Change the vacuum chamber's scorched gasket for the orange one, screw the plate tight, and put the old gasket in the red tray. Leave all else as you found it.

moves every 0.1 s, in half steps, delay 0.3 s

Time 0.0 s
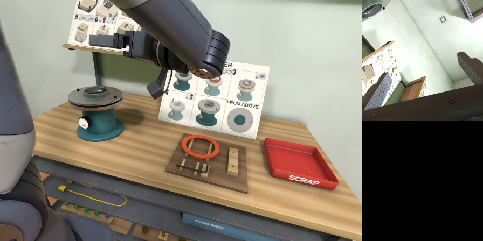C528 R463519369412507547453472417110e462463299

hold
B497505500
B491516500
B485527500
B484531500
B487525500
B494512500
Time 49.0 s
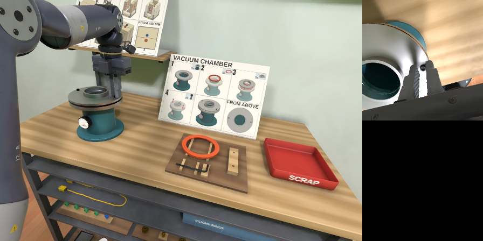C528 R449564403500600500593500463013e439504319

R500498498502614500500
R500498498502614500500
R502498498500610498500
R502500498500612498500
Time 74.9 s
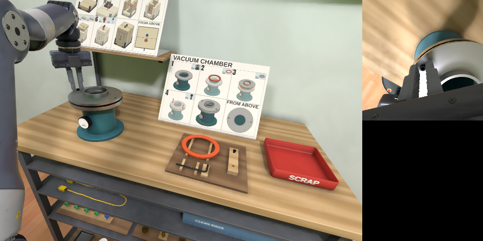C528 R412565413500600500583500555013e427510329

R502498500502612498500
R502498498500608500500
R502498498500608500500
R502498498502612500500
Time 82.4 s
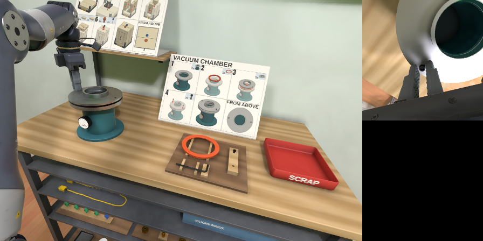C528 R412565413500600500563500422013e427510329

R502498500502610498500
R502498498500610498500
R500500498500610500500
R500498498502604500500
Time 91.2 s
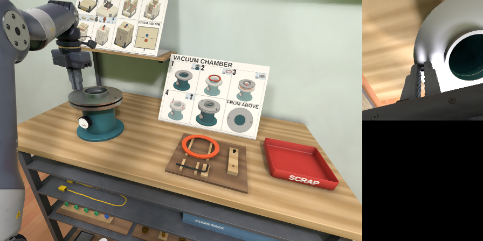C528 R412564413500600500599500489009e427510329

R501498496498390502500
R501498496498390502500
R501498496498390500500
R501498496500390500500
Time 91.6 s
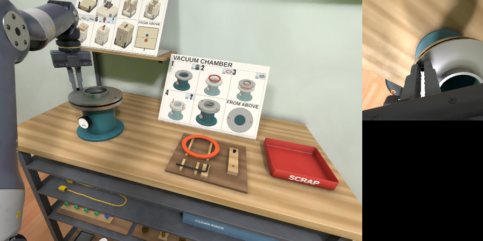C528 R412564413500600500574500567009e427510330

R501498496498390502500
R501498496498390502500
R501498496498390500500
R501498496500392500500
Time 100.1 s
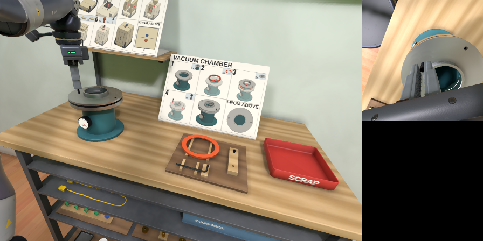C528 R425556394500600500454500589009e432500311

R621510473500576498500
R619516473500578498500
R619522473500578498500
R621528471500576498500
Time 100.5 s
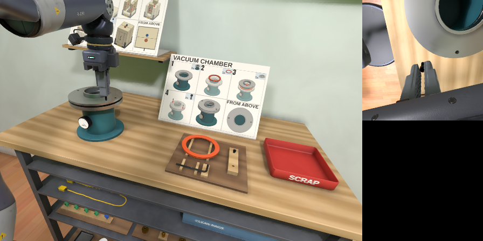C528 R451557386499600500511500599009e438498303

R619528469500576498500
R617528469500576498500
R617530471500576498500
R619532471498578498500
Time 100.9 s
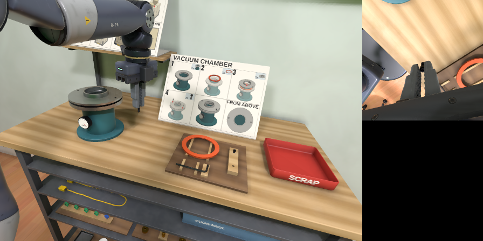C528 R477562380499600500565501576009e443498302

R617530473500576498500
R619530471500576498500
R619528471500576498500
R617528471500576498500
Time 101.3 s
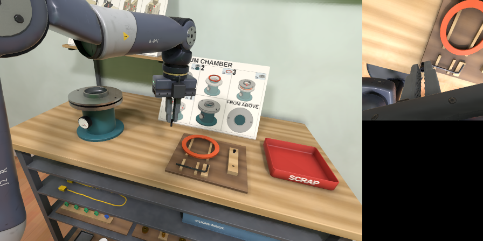C528 R503569373499600500596501526009e452500305

R617530471500578498500
R615532472500578498500
R598538477500572498500
R574542482500562498500
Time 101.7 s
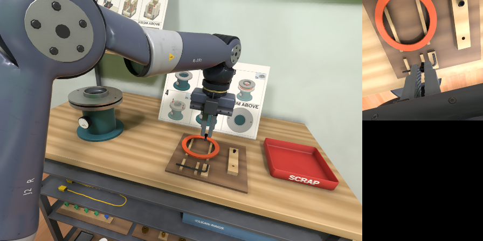C528 R529575366499600500595501468009e465505309

R541542490498548498500
R515538496500532498500
R502522500500516498500
hold
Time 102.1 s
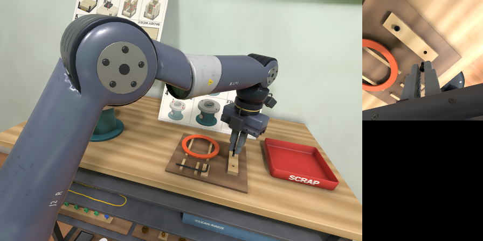C528 R549584361499600500566501425009e480513312

R498498500
hold
hold
hold
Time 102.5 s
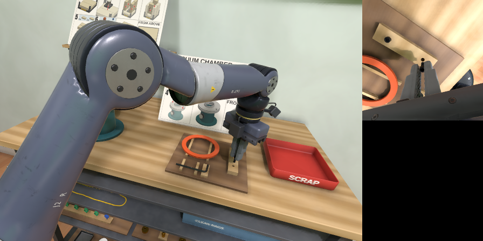C528 R550588361500600499558500418009e482515313

hold
R496500501
hold
R498498500
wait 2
R502508498502500500500
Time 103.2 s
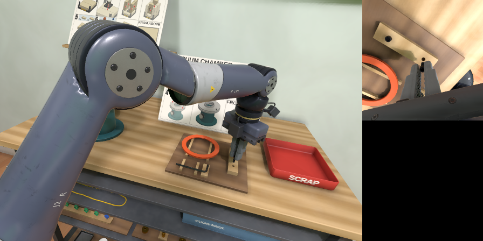C528 R549588362500600499558500419009e481515313

R502518498
R502518498502500498500
R500512500
R500510498
R500512498
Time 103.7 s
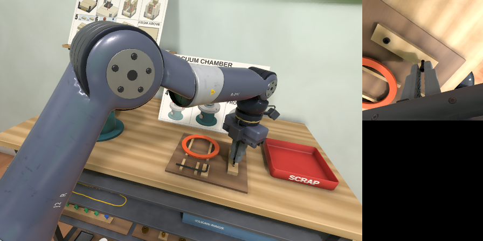C528 R550591361500600500558500419009e482515313

R498512498
R498512500
hold
R500502500
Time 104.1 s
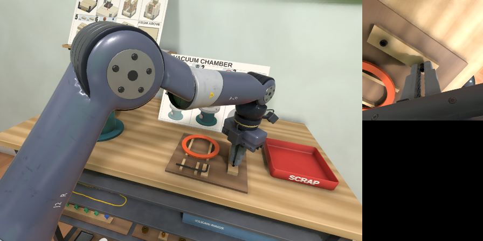C528 R550594361501600501558500419009e482515313

hold
hold
R498496498500500500540
R498496498500500500540
R500496498500500500540
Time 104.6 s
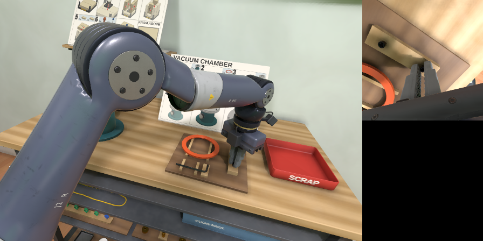C528 R550595361501600501558500419009e482515313

R500494500500500500540
R498482500502500500540
R490464502502498500540
R469450511506490497540
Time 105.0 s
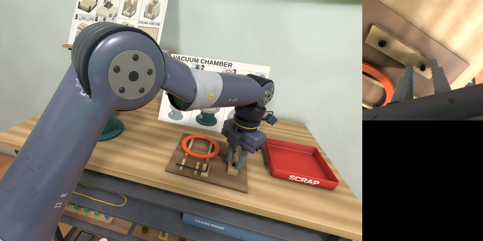C528 R550594361501600500558500419032e482515313

R445444525509480494540
R418442535515472492537
R399444542519466491500
R390444546521462491500
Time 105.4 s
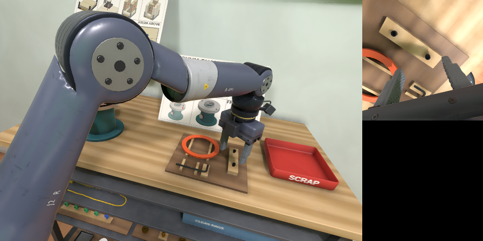C528 R545586363502600504562502422068e479513312

R390446548519462491500
R390446548519462491500
R390446548521462491500
R390444546521462491500
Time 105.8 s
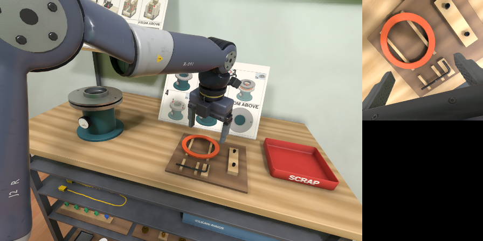C528 R523574373507598519581506441100e462503305

R390444546521464491500
R390450546519466491500
R389456544517468491500
R391466539513474494500
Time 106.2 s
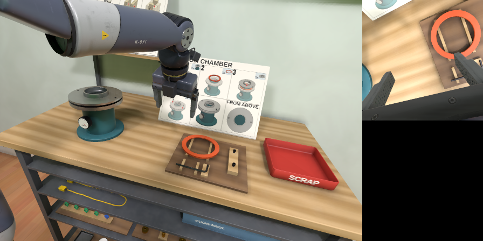C528 R499562384507593535595505468100e447497296

R392476535512480496500
R394486531508484497500
R395494527506490499500
R397502524504496499500
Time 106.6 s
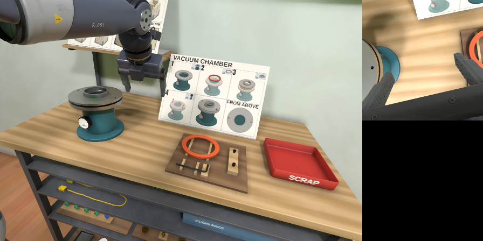C528 R474553393504588547599501489100e439496289

R396506522
R398510522
R406510519
R427508513
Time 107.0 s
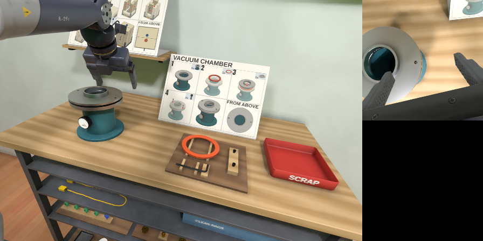C528 R451552399503586550600499496100e436495286

R453504509
R479502505
R494500501
hold
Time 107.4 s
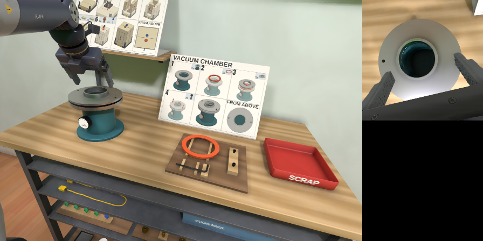C528 R432554403503586550600499496100e435495289

hold
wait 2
R504500499
hold
hold
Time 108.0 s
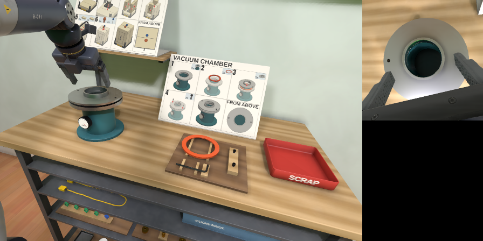C528 R430554403502586550600500496100e434496290

hold
R500510512
R502522524
R502528526500502500500
R501528522
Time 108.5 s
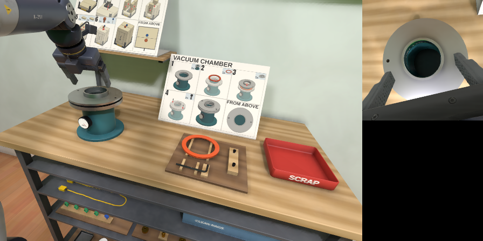C528 R431555404502586550600500496100e434496290

R500526514
R501522504
R500512498500500500500
hold
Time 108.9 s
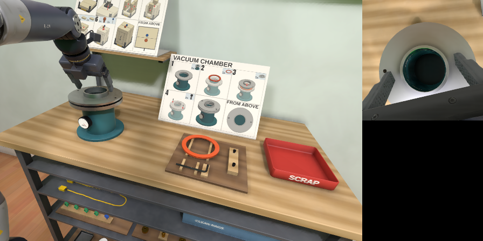C528 R431561409503587550600500495100e434496296

R502498500
R502498500
R502498500500500500460
R500500498500500500460
R500500498500500500460
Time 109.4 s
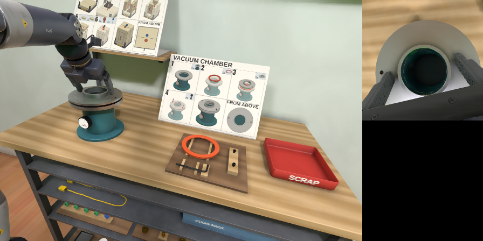C528 R431563409503587550600500495100e434497297

R502498500500500500460
R500498500500500500460
R500498500500500500490
R500496500500500500490
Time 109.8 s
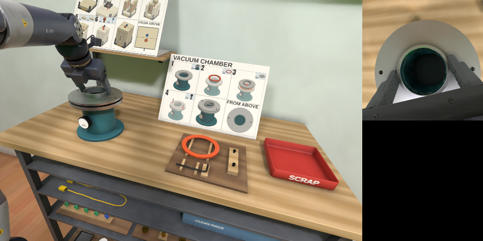C528 R431563409503587550600500495080e434497297

R500484500500500500490
R498470500
R492460499502498500500
R481458497502496502500
R457468497502490502500
R433482498502486500500
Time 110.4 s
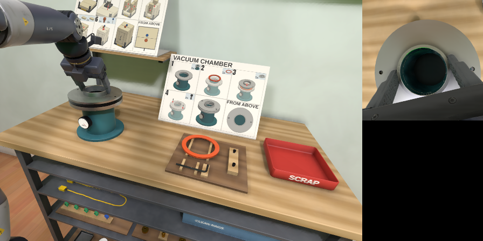C528 R430561410503587549600500495080e434497297

R415492499502482500500
R407492498502480500500
R403492499502480500500
R405492499500480502500
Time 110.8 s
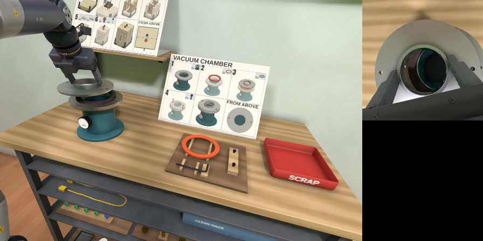C528 R421556410499587549600500502080e433497297

R407494498500480502500
R411500498502480502500
R429514497502484500500
R447530498500488500500
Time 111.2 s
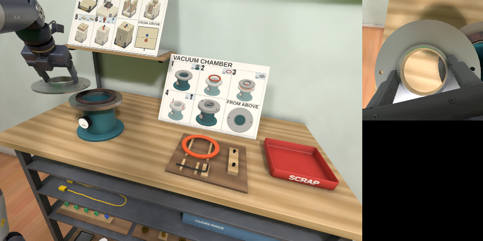C528 R399556410492587549599500517080e429498300

R469550499
R488566498500496502500
R499576496
R503578495
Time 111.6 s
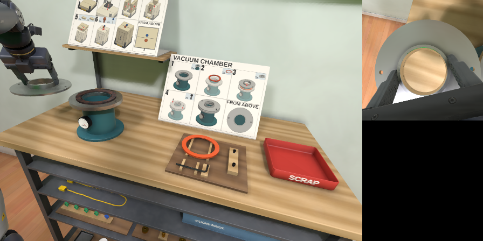C528 R383561410486587547596500529080e425499305

R503578495
R503576495
R503564495
R503548495
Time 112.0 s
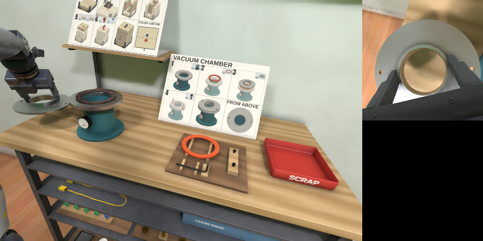C528 R381579410484587547595500531080e423501309

R504530497
R502514498
R501508496
R501506496502500500500
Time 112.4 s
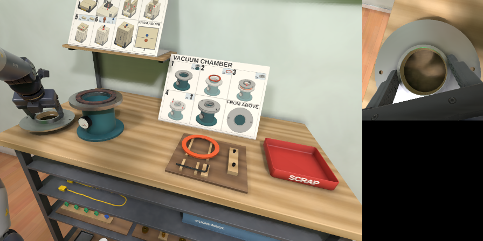C528 R381595410485587547595500531080e420503314

R504502497
hold
hold
R502500500500500500514
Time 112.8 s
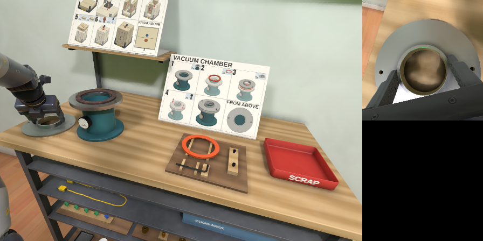C528 R381599410485587547595500531080e419504316

R502498498500500500510
hold
R502496498
R502480498
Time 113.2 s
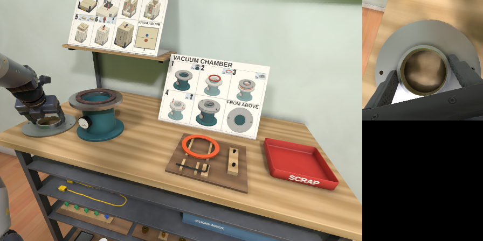C528 R381599410485587548595500531088e419504316

R502458498
R502430498
R502408498
R504394499
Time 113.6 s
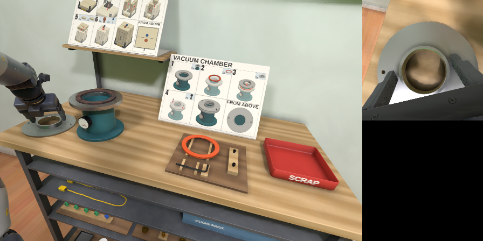C528 R381595410485587547595500531090e420503315

R506392499
R518402497500504500500
R530414495500506500500
R548434495500508500500
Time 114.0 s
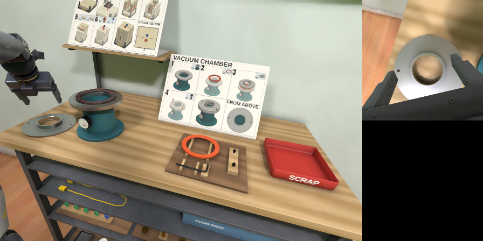C528 R381575410485587548595500531090e423500309

R566452494500510500500
R586472491500512500500
R599488488500516500500
R609498487500518500500
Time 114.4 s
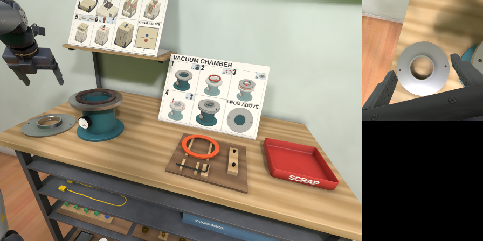C528 R389558409487587548597500526090e426498303

R612502489500518500500
R614504488500518500500
R614504488500520500500
R609504487500518498500
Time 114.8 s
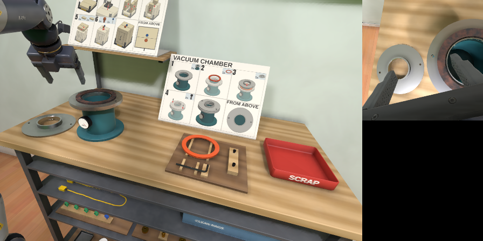C528 R411556407492587549599500514090e432496296

R599502488498516498500
R580502492498514498500
R554500494500510498500
R526500496
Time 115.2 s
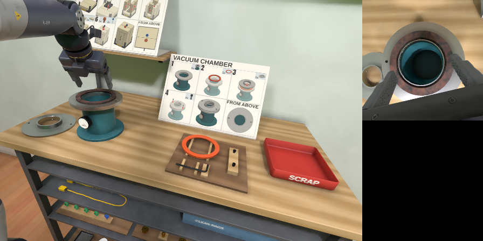C528 R435557404499587550600500501090e435496291

R508500499
hold
hold
hold
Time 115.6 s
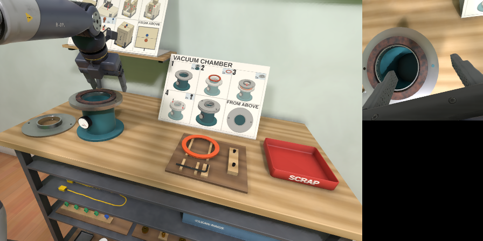C528 R445557403502587549600500495090e436496290

hold
R501504504500500500460
R502510510500500502460
R502512512500500502460
R502512512500500500460
R500512510502500500460
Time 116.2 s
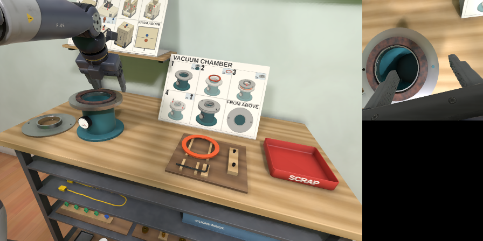C528 R445558404503587549600500495079e436496291

R500512510502500500465
R502512510
R502514510
R501512508
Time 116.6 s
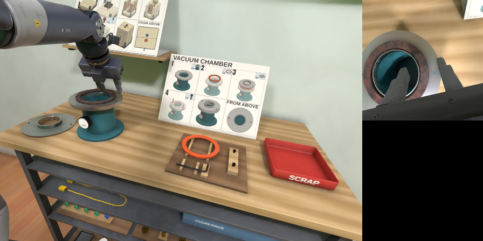C528 R445561407502587550600500495043e436496294

R501512504
R500512502
R500510500
R502506500
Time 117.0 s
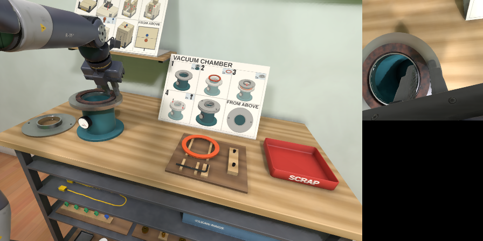C528 R446564409502587550600500495022e437496296

hold
hold
hold
R500500498500500500478
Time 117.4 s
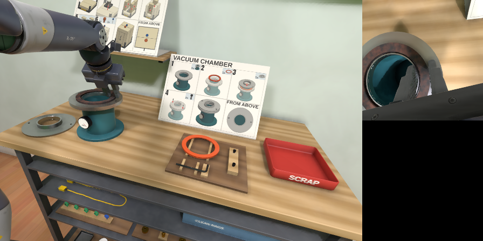C528 R446566409502587550600500495022e437497297

hold
hold
hold
R502490500
R502476498
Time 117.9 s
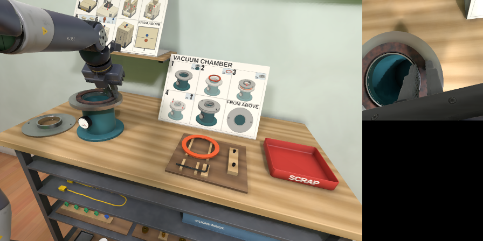C528 R446566409502587550600500495013e437497297

R509468493498504500500
R520468487498506500500
R545476475500512500500
R572486456500520500500
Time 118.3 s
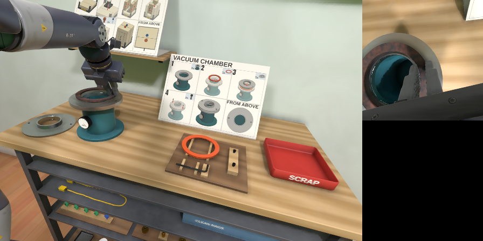C528 R446563409503587550600500494012e437497297

R592496443500526500500
R602498437500530500500
R603502437500530500500
R600506440500528498500
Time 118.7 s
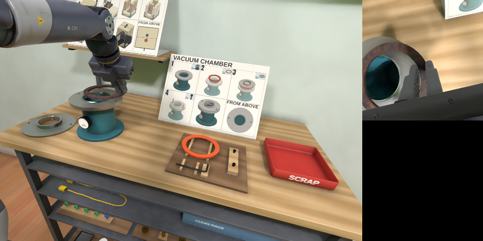C528 R458558402508587549599500483012e437496292

R585526448500524498500
R567556461500518500500
R547584474500510500500
R532604483
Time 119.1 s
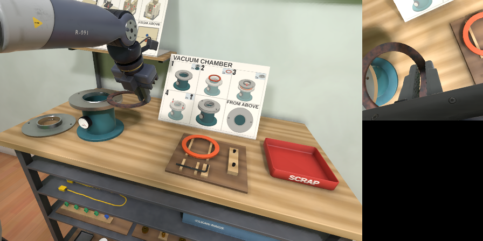C528 R480560388518587546593500462012e437495284

R519608491
R508598497
R502582498
R502562498
